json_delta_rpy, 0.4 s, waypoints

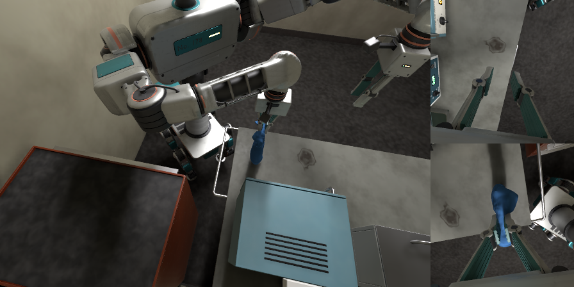R 514 28 1128, 4 4 -100, -73 -69 -5, 8. L 643 258 1282, 0 0 -100, -69 72 0, 36. Camera 737 -351 1723, -39 29 -87, 56 83 2

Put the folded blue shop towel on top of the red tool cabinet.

{"right": {"position": {"x": -0.3, "y": 0.1, "z": 29.5}}, "left": {"position": {"x": 0.2, "y": 0.3, "z": 28.8}, "rotation": {"roll": -0.1, "pitch": 0.0, "yaw": 0.0}}}
